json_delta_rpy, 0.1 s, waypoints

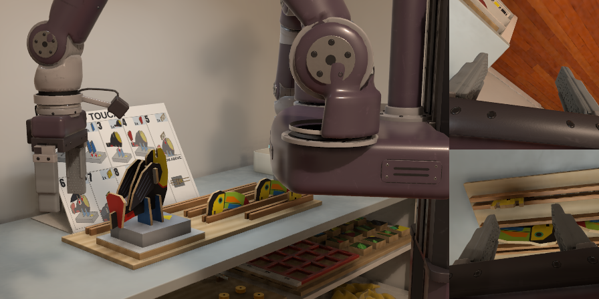R 156 -602 882, -2 0 -100, 50 87 0, 72. L 451 173 1018, 0 0 -100, 0 100 0, 94. Base. Camera 73 1065 1267, 15 -97 -19, -99 -15 0

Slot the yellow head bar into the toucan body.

{"right": {"position": {"x": -21.0, "y": -22.3, "z": -12.9}, "rotation": {"roll": -0.2, "pitch": -1.0, "yaw": -4.5}}, "left": {"position": {"x": 0.6, "y": 0.7, "z": -0.4}}, "base": {"forward": 0.6, "left": 0.4, "turn_left": 0.0}}
